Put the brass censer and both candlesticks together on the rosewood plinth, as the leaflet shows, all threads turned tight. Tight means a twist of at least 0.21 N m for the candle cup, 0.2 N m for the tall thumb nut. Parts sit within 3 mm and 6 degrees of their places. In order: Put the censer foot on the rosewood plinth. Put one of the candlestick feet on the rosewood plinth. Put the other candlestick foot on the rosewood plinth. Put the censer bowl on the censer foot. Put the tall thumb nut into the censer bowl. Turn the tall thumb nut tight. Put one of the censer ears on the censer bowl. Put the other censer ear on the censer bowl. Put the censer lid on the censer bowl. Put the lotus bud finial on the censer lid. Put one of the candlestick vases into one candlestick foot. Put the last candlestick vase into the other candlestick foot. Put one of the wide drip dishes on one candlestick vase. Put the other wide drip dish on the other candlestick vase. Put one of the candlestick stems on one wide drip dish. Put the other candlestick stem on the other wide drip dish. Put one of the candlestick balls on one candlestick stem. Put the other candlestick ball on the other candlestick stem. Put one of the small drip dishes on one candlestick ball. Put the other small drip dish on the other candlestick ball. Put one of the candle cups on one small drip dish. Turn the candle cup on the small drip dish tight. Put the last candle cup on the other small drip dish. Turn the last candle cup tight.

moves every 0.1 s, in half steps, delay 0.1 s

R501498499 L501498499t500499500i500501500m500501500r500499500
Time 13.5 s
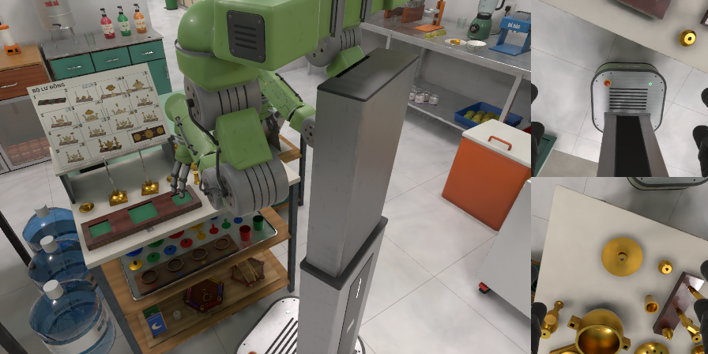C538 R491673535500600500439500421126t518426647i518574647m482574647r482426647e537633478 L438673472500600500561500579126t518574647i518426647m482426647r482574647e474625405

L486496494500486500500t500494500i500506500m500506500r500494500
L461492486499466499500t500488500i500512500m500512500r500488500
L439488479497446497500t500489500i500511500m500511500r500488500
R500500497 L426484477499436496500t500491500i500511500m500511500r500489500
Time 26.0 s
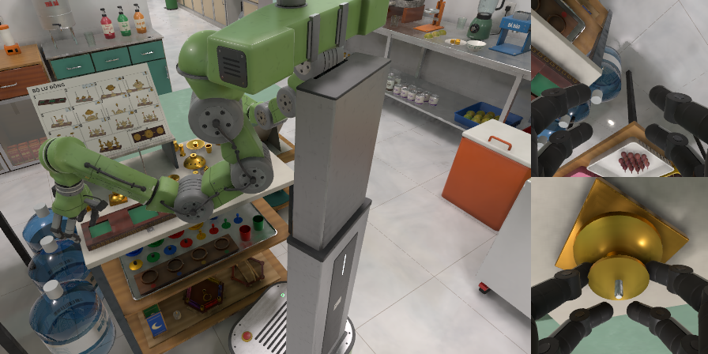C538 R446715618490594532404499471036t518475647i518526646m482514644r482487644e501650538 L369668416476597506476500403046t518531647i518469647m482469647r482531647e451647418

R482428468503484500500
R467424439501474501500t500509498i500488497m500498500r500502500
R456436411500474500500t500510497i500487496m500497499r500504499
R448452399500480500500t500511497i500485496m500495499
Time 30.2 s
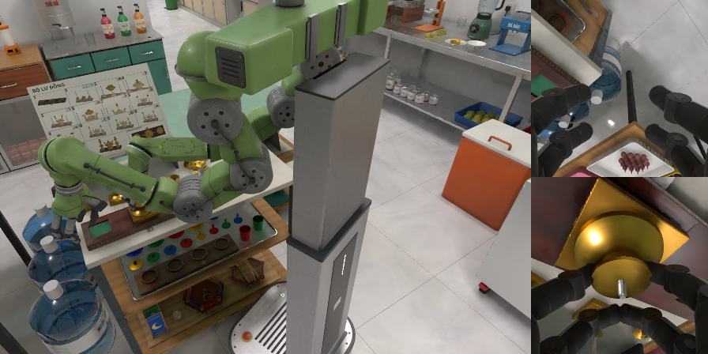C538 R379707486468594514459499409031t518478646i518524646m482505640r482495640e476646489 L369669416476597506476500403046t518531647i518469647m482469647r482531647e451646418

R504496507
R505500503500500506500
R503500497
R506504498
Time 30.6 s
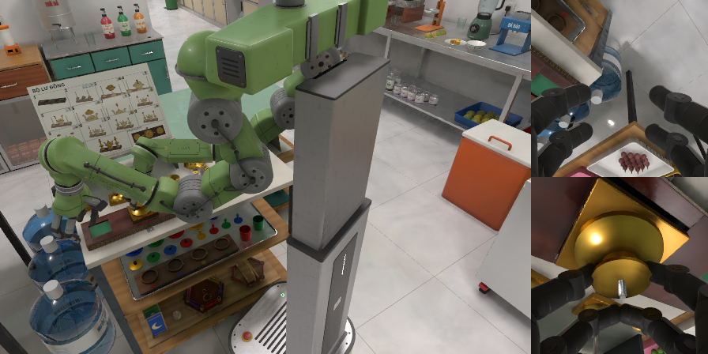C538 R378707488461591513460496408031t518478646i518524646m482505640r482495640e479649490 L369668416476597506476500403046t518531647i518469647m482469647r482531647e451646418

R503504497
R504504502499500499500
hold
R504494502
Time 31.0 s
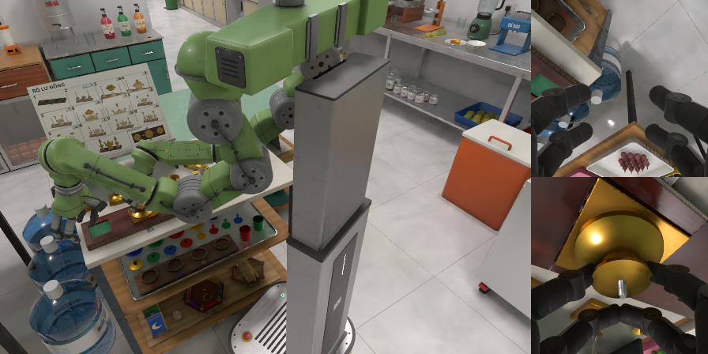C538 R378709487461591513460496409030t518478645i518525646m482505640r482495640e479649490 L369669416476597506476500403046t518531647i518469647m482469647r482531647e451647418

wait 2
R503498500t500523491i500463482m500480488r500520488
Rt500508498i500486496m500493497r500507497
Rt500499500i500500501m500501500r500499500
Rt500499500i500501500
Rt500499500i500501500m500501500r500499500
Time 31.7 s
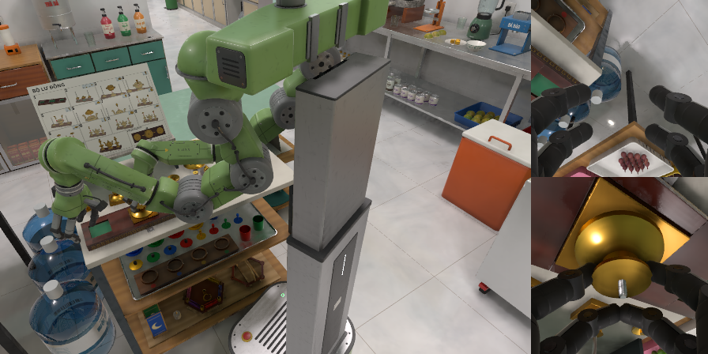C538 R378709487461591513460496408035t518476646i518527647m482507641r482494641e479649490 L369668416476597506476500403046t518531647i518469647m482469647r482531647e451646418

Rt500498500i500501499m500501500r500499500
Rt500494500i500504499m500508501r500492501
Rt500488500i500509499m500521504r500479504
Rt500491500i500510499m500522504r500478504
Rt500496500i500505500m500517503r500483503
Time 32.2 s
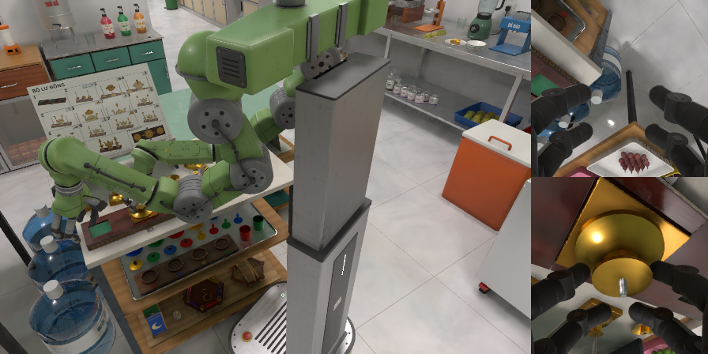C538 R378709487462591513460496408051t518467646i518534646m482520644r482480644e479649490 L369668416476597506476500403046t518531647i518469647m482469647r482531647e451647418

Rt500501501i500499501m500509502r500491502
Ri500497500m500505501r500495501
R504496499t500502500i500498500m500500501r500500501
R513474497i500498500m500498500r500502500
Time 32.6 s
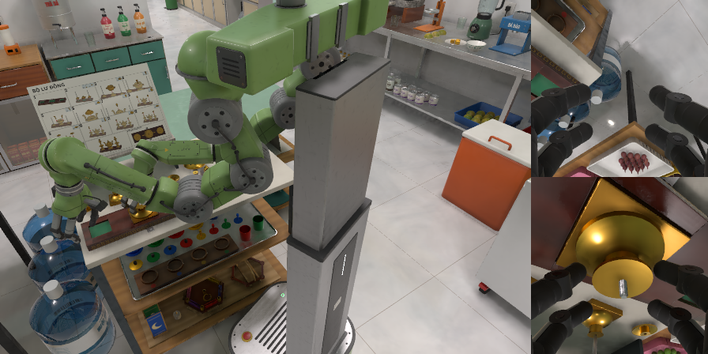C538 R378709487462591513460496408053t518466647i518535647m482532646r482468646e479649490 L369668416476597506476500403046t518531647i518469647m482469647r482531647e451647418

R526450496t500507498i500491498m500490498r500510498
R548436508500504500500t500502500i500498500m500499500r500501500
R569438527500506500500t500503500i500495500m500496500r500504500
R582450547500510497500t500498501i500501501m500504501r500495501
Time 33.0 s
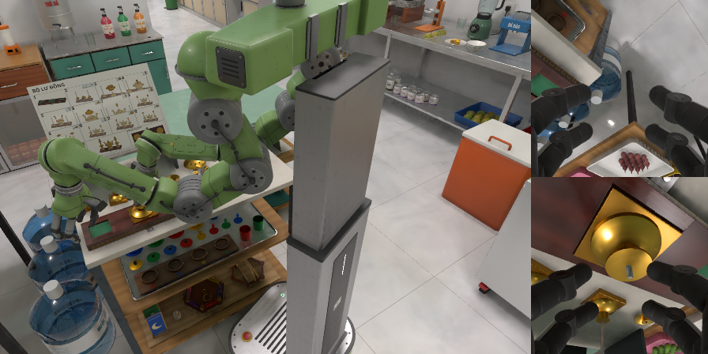C538 R385700488462591513459496409044t518471646i518530646m482528646r482473646e484651490 L369669416476597506476500403046t518531647i518469647m482469647r482531647e451646418

R588464563499512496500
R589474573499514496500
R589480576499514496500
R588480577500514494500
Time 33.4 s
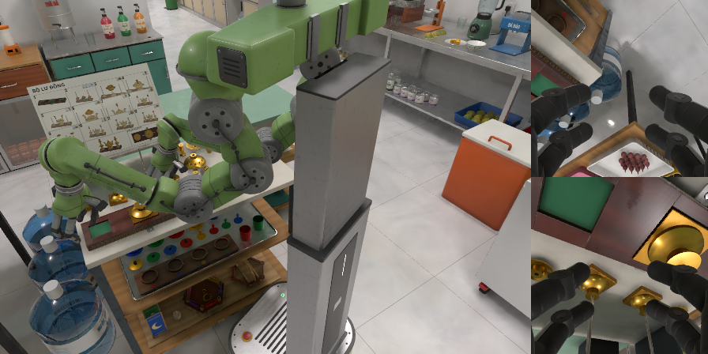C538 R402693501464592515452496413045t518469647i518530647m482530647r482469647e497657495 L369668416476597506476500403046t518531647i518469647m482469647r482531647e451646418

R587480580500514494500
R586480581500514497500
R583480584499514496500
R581480585499514496500
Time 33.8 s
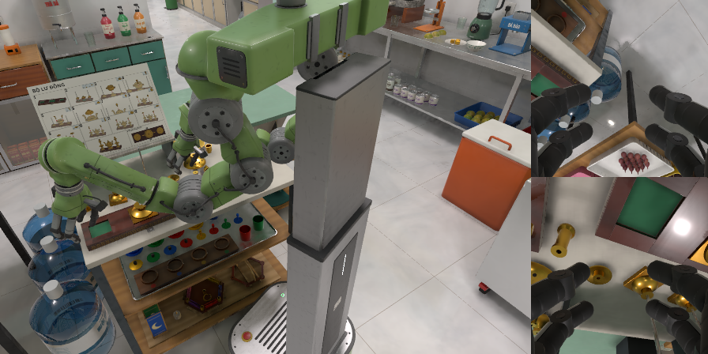C538 R419689518467593518444496417046t518469647i518531647m482530647r482469647e509660499 L369668416476597506476500403046t518531647i518469647m482469647r482531647e450646418

R578480588500514494500
R578482588500516494500
R580480587499516496500
R581480585499516496500
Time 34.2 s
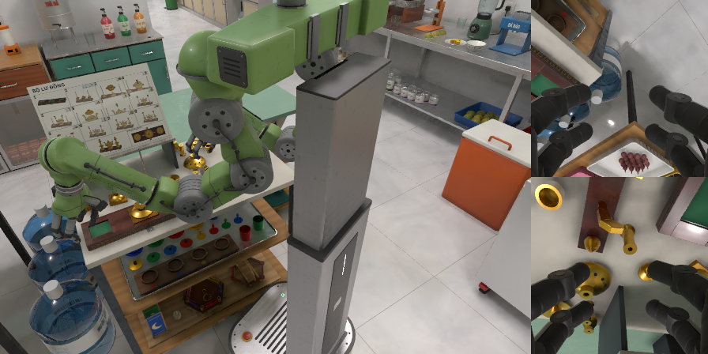C538 R434685536472594520436497423046t518469647i518531647m482530647r482469647e517660502 L369668416476597506476500403046t518531647i518469647m482469647r482531647e450647418

R583480584499514496500
R584480583499514496500
R586480581499516496500
R589482579499516496500
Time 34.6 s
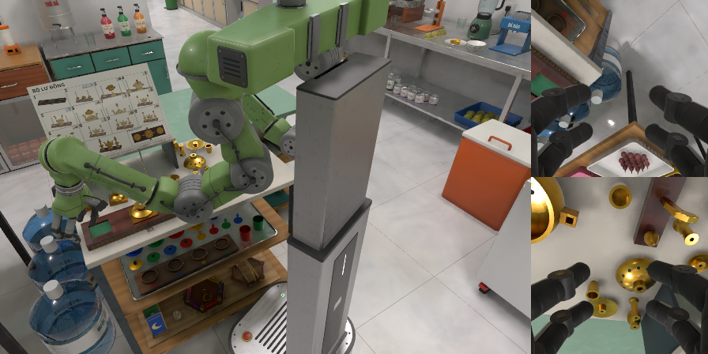C538 R452680555476595521428497431046t518469647i518531647m482530647r482469647e523658504 L369668416476597506476500403046t518531647i518469647m482469647r482531647e450647418

R592482576499514496500
R594480572499514496500
R595480571499516496500
R597480567499516496500
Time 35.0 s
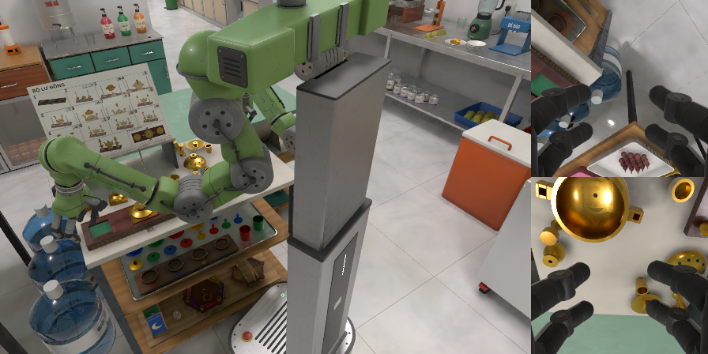C538 R468677569480595522422498437046t518469647i518531647m482530647r482469647e525657506 L369668416476597506476500403046t518531647i518469647m482469647r482531647e450647418

R600480564499514496500
R603480561499514496500
R601482560499514496500
R602480557499512496500
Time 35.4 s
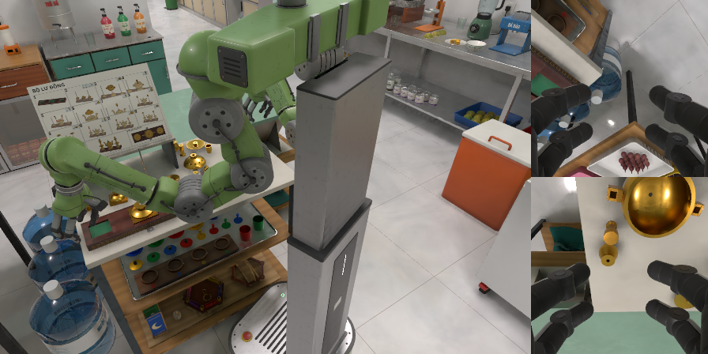C538 R490672584484596522415498447046t518469647i518531647m482530647r482469647e527652510 L369668416476597506476500403046t518531647i518469647m482469647r482531647e450647418

R599480554499512496500
R591482548499512496500
R577486538500510497500
R561488529500508497500
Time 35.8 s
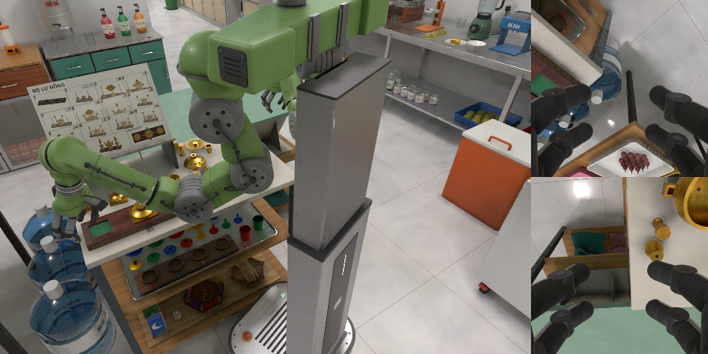C538 R507669594488597522412499453046t518469647i518531647m482530647r482469647e529649515 L369668416476597506476500403046t518531647i518469647m482469647r482531647e450647418

R546490521499506499500
R526494511
hold
R501498499501500499500
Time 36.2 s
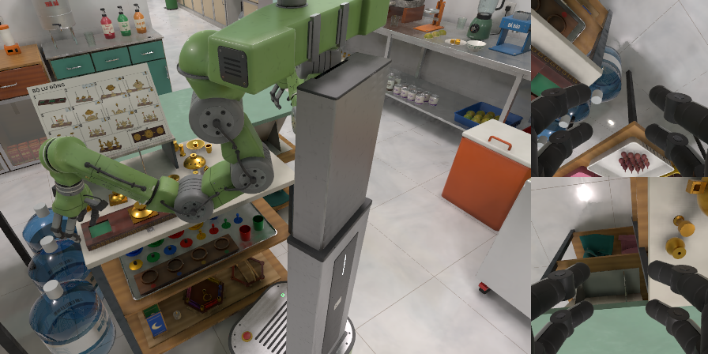C538 R514668598489597521411499455046t518469647i518531647m482530647r482469647e530647519 L370668416476597506476500403046t518531647i518469647m482469647r482531647e450647418

hold
L501500501t500497500i500503500m500503500r500497500
Re499490493 L502506523502500506500t500495500i500505500m500505500r500495500
L503514548502500511500t500496499i500505499m500505499r500495499
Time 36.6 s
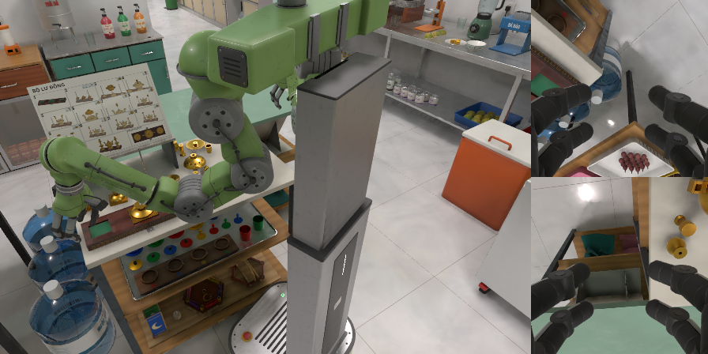C538 R514668598489597522410500455046t518469647i518531647m482530647r482469647e530647519 L369668416476597506476500403043t518530647i518470647m482470647r482530647e450647418

L506524573502500511500t500486496i500520494m500520494r500480494
L509528591504500510500t500497499i500504499m500504499r500495499
L510530601504500510500t500489498i500514496m500514496r500485496
L512530604504500510500t500506502i500491503m500491503r500509503
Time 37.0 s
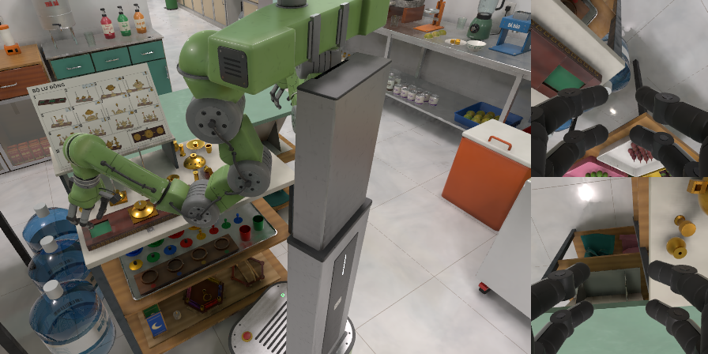C538 R514668598489597522410500455046t518469647i518531647m482530647r482469647e530646518 L370674433469595507476500403023t518521645i518482644m482482644r482518644e454653421

L512530604504500507500t500506502
L511530603504500507500
L508530602504500510500
L508532602504502510500
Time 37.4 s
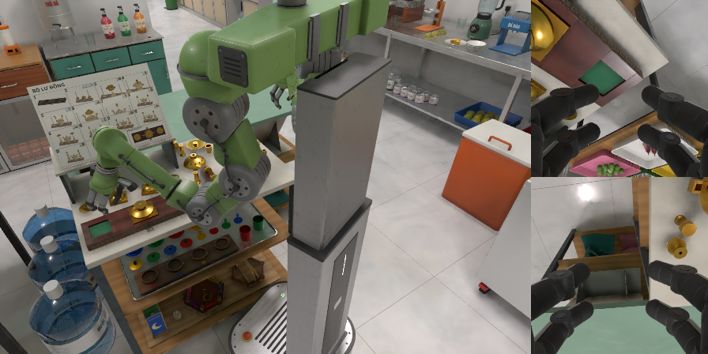C538 R514668598489597522410500455046t518469647i518531647m482530647r482469647e530646518 L371680455463593508477499403034t518525646i518475646m482475646r482525647e457658425

L504532604505502512500
L498532603505500512500
L491532601505500512500
L483532601505500512500
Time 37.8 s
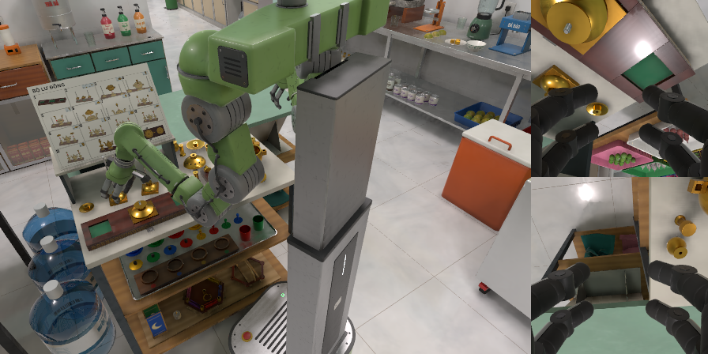C538 R514668598489597522410500455046t518469647i518531647m482530647r482469647e530646518 L370687476456589510477499403035t518526647i518474646m482474646r482525647e457661429

L476532599505500512500
L467530599505502512500
L461532594505502512500
L457534587504500510500
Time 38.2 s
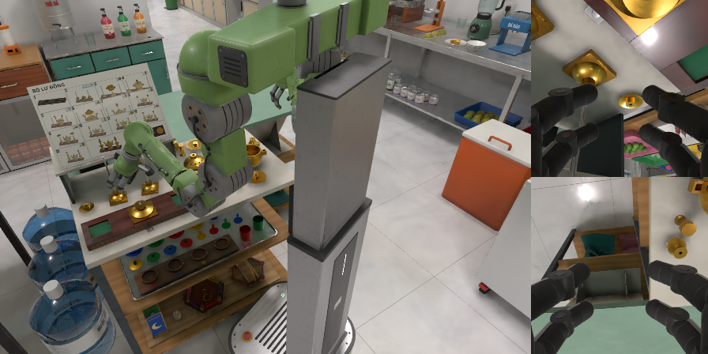C538 R514668598489597522410500455046t518469647i518531647m482530647r482469647e530646518 L364693497449585512476500403035t518526647i518474646m482474646r482525647e451661438

L456538568504500507500
L459538547502500506500
L466538522
L474532507
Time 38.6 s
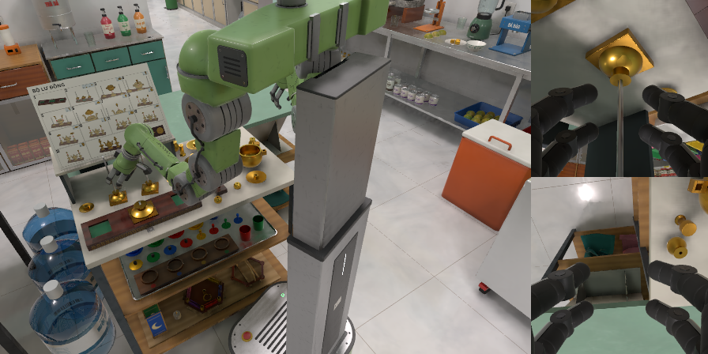C538 R514668598489597522410500455046t518469647i518531647m482530647r482469647e530646518 L355701511445583513477500403035t518526647i518474646m482474646r482525647e444659447

L483520499501502501500
hold
L499500496501500501500
hold
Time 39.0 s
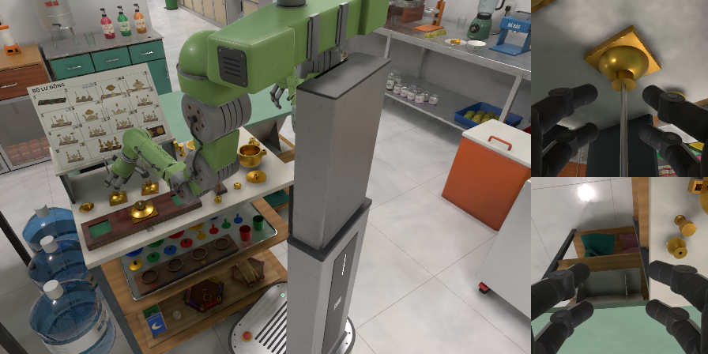C538 R514668598489597522410500455046t518469647i518531647m482530647r482469647e530646518 L353705512445582514476500403035t518526647i518474646m482474646r482525647e442658449

hold
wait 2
L499498496
L497498497
hold
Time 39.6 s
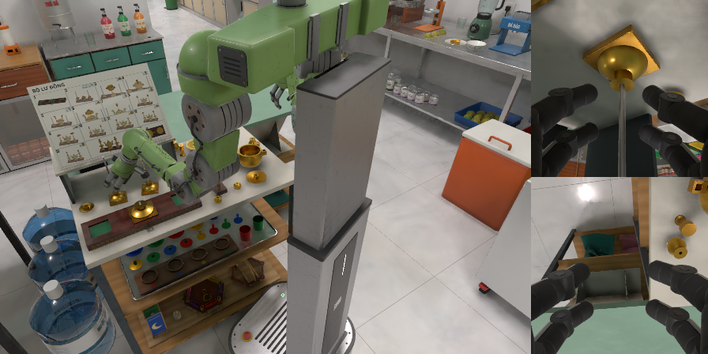C538 R514668598489597522410500455046t518469647i518531647m482530647r482469647e530646518 L352705511444582514476500403035t518526647i518474646m482474646r482525647e442658449

hold
hold
L490510498
L480522496
L477528499
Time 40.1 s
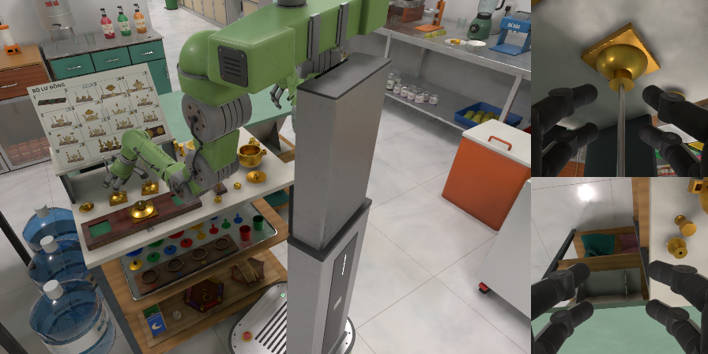C538 R514668598489597522410500455046t518469647i518531647m482530647r482469647e530646518 L351707511444582513477500403035t518526647i518474646m482474646r482525647e442658449

L480528502
L483524502
L486520502
L490514501
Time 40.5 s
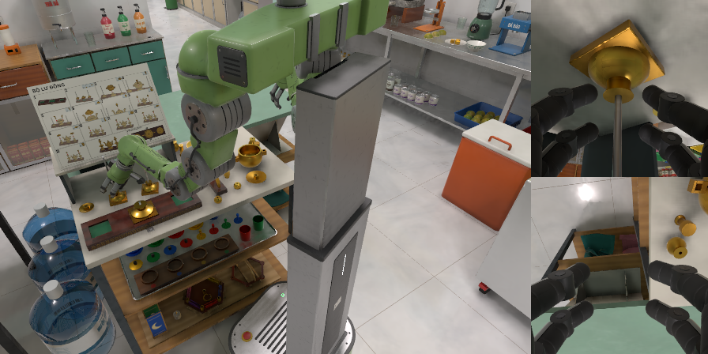C538 R514668598489597522410500455046t518469647i518531647m482530647r482469647e530646518 L346712512444582513477500403035t518526647i518474646m482474646r482525647e438656451

L493508501
hold
hold
hold
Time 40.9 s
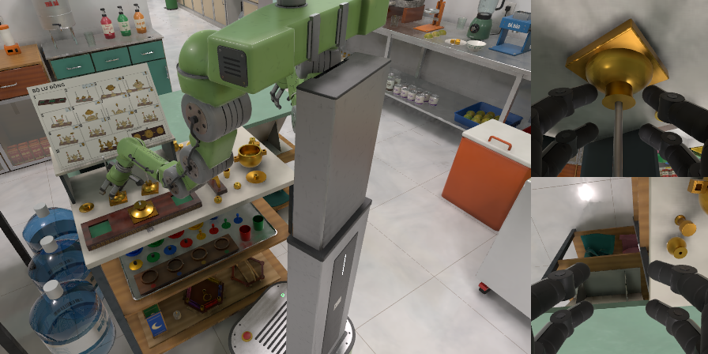C538 R514668598489597522410500455046t518469647i518531647m482530647r482469647e530646518 L345714512444582514476500403035t518526647i518474646m482474646r482525647e437655452

Lt500495500i500505500m500505500r500495500
hold
Lt500495500r500495500
Lt500495500i500505500m500505500r500495500
Lt500495500i500499500m500504500r500495500
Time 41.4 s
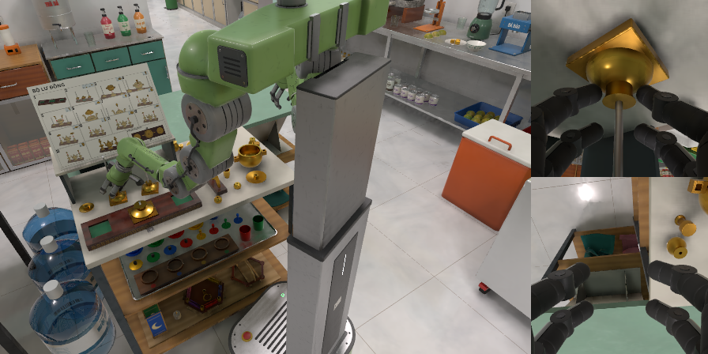C538 R514668598489597522410500455046t518469647i518531647m482530647r482469647e530646518 L345714512444582514476500403025t518519647i518478647m482480646r482520647e437655452

Lt500495500i500499500m500505500r500495500
Lt500501500m500505500r500495500
Lt500501500m500505500r500495500
Lm500505500r500495500
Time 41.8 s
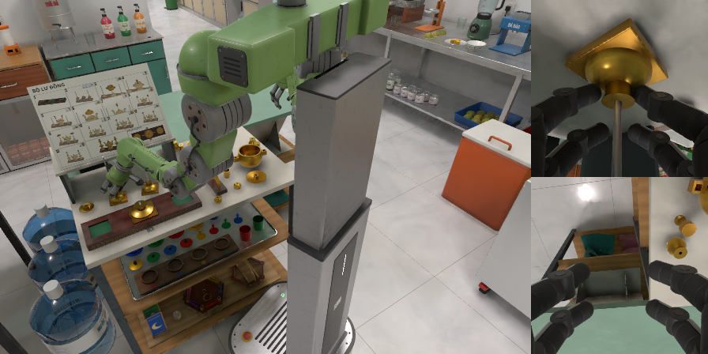C538 R514668598489597522410500455046t518469647i518531647m482530647r482469647e530646518 L345714512444582514476500403025t518518647i518477647m482485646r482515647e437655451

Lm500505500r500495500
Lm500505500r500495500
Lm500505500r500495500
Lm500505500r500495500
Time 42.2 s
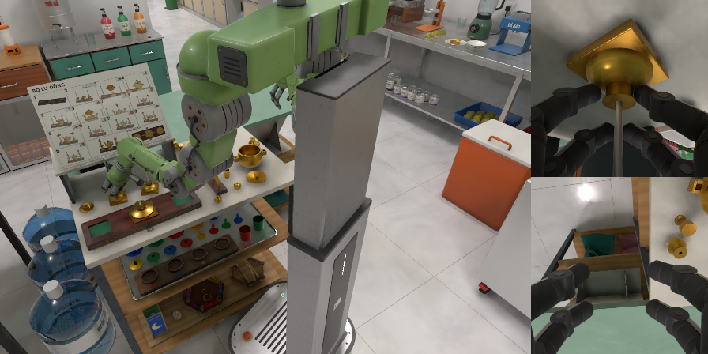C538 R514668598489597522410500455046t518469647i518531647m482530647r482469647e530646518 L345714512444582514476500403025t518519647i518477647m482490647r482509647e437655452

Lm500505500r500496500
Lt500486495i500519494m500516492r500483491
Lt500474488i500535483m500532479r500468478
Lt500494498i500508498m500509496r500490496
Lt500494497i500506498m500510496r500490496
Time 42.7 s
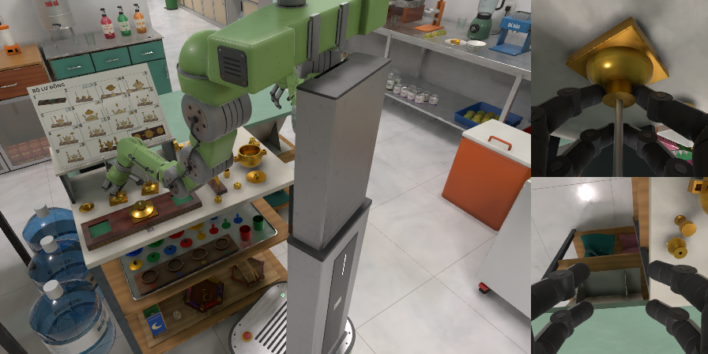C538 R514668598489597522410500455046t518469647i518531647m482530647r482469647e530646518 L345714512444582514476500403019t519516647i518482646m482495646r482505646e437655452

Lt500493497i500507498m500511495r500488495
Lt500491496i500509497m500513494r500486493
Lt500490496i500511497m500515493r500485493
Lt500489496i500512496m500516492r500484492
Lt500488495i500513495m500517491r500482491
L502488496t500487495i500515495m500518491r500481491
L502466496t500486495i500516495m500520490r500480490
L500444479499498501500t499486494i500518494m500521489r500479489
L499434450500494503500t499485494i500520492m500523488r500478488
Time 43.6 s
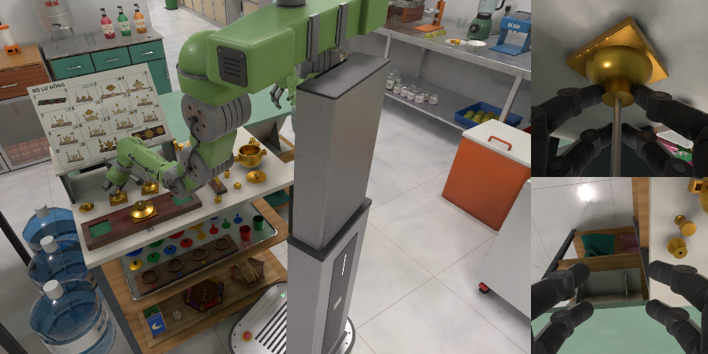C538 R514668598489597522410500455046t518469647i518531647m482530647r482469647e530646518 L345713512445582513476500403019t519516646i518481646m482494646r482505647e437656451

L503444417501492501500t499485493i500523490m500524487r500476486
L503458401501490501500t500484493i500524490m500525486r500475486
L502466394500490500500t500483492i500525489m500526485r500474485
L501472392500490500500i500526488m500527484r500473483
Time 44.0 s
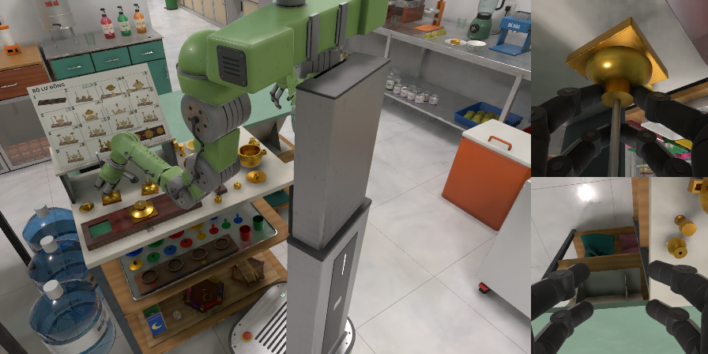C538 R514668598489597522410500455046t518469647i518531647m482530647r482469647e530646518 L346702498443582511481500402018t518515646i518481646m482495646r482505647e442659443

L499474394499490501500t500481491i500527488m500528483r500472483
L499476394499488501500i500528487m500529482r500471482
L500486406500490503500t500480490i500529486m500530481r500470481
L503508428501492501500t500479489i500530485m500531480r500469479
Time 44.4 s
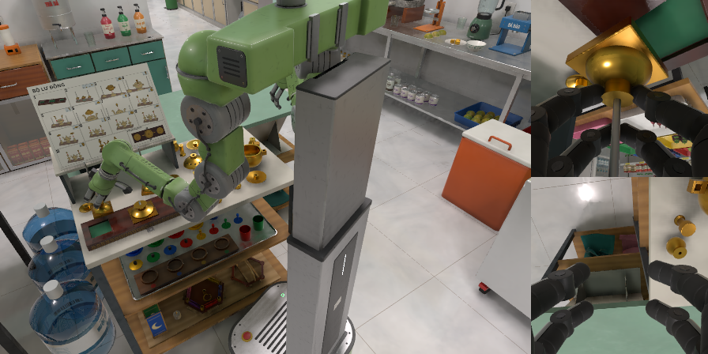C538 R514668598489597522410500455046t518469647i518531647m482530647r482469647e530646518 L346698476442581507488500401018t519515646i518481646m482495646r482505647e448662434

L501528456t499478489i500531484m500532479r500468479
L501536480t499477488i500532483m500533478r500467477
L502526496i500533483m500534477r500466477
L503512500t500476487i500534481m500535476r500465475
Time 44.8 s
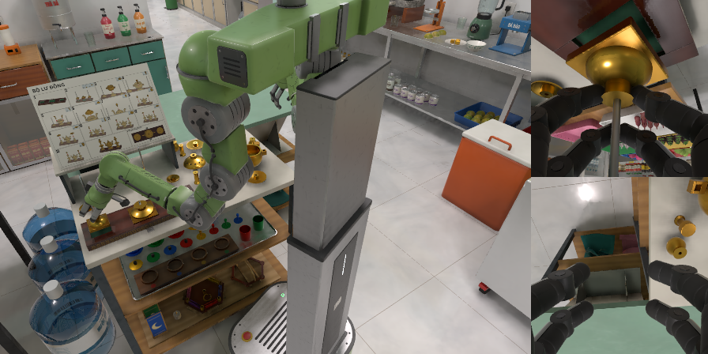C538 R514668598489597522410500455046t518469647i518531647m482530647r482469647e530646518 L347703466442581506491500400018t518515646i518481646m482495646r482505646e452664429

Lt500475487i500535481m500536475r500464475
Lt500474486i500537480m500537474r500463473
Li500538479m500538473r500462472
Lt500473485i500539478m500538472r500461471
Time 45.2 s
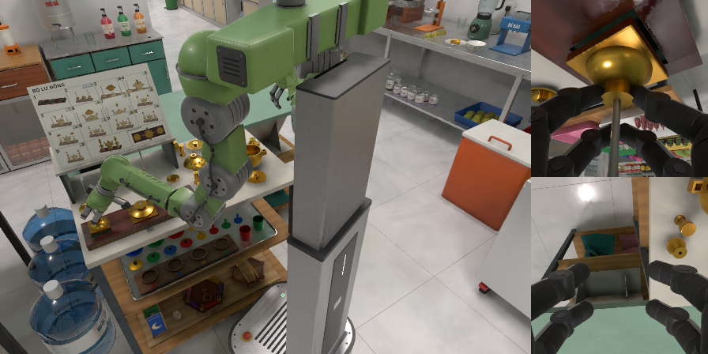C538 R514668598489597522410500455046t518469647i518531647m482530647r482469647e530646518 L347705466442581505491500400018t518515646i518481646m482495646r482505646e452665429

Li500539477m500539471r500460470
L503494500t500471484i500540476m500540470r500459469
Lt500471483i500541475m500541468r500459468
Lt500470482i500542474m500542467r500458466
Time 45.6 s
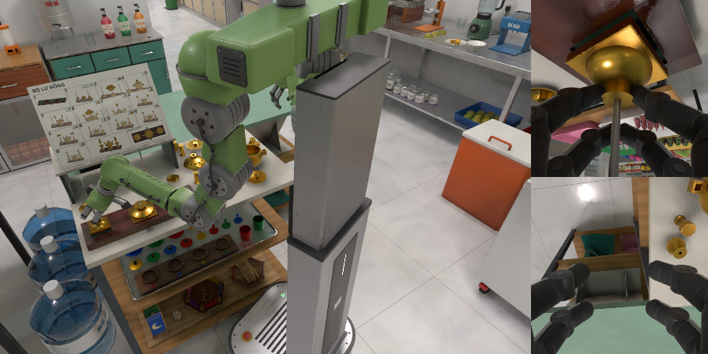C538 R514668598489597522410500455046t518469647i518531647m482530647r482469647e530646518 L347705466442581505491500400017t519515646i518481646m482495646r482504646e452665429

Lt500469482i500543473m500542466r500457465
hold
hold
L500500497503500497500
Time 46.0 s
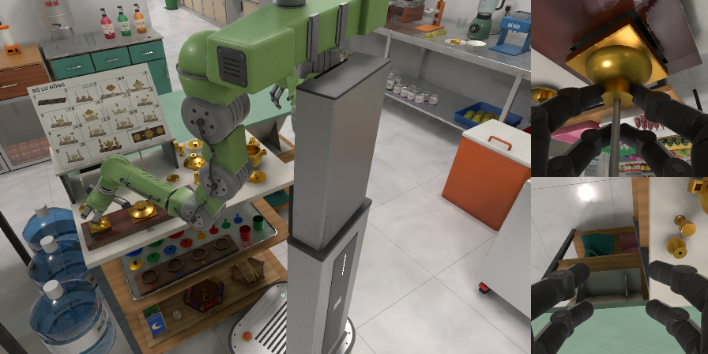C538 R514668598489597522410500455046t518469647i518531647m482530647r482469647e530646518 L347705466442581505491500400017t519514646i518481646m482495646r482504646e452665429

L499504496504500496500
L499506496
L502504496
L503504497
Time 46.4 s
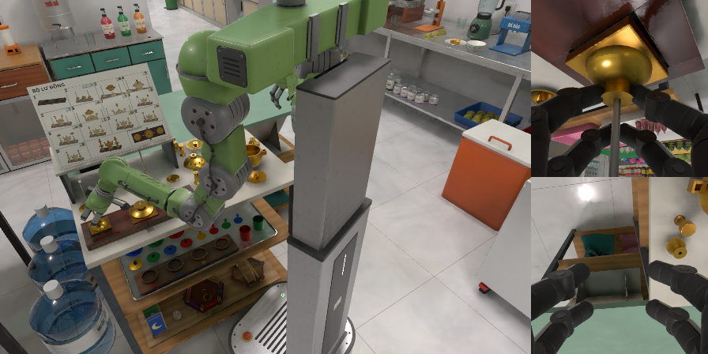C538 R514668598489597522410500455046t518469647i518531647m482530647r482469647e530646518 L346706466443582507491502400017t519514646i518481646m482495646r482504646e452665429

L503506497
L503506500
L504506499
L504504499i501543472
